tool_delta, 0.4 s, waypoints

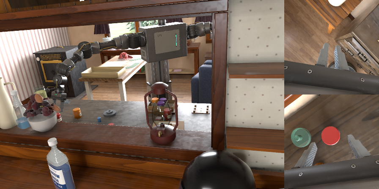R -662 661 1525, -21 93 -30, -81 0 58, 76. L 622 582 1675, 12 90 -42, -96 0 -27, 16. Camera 753, -4 37 93, 100 10 0

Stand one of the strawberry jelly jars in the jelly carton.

R510499508500500500500 L500500500500500500500
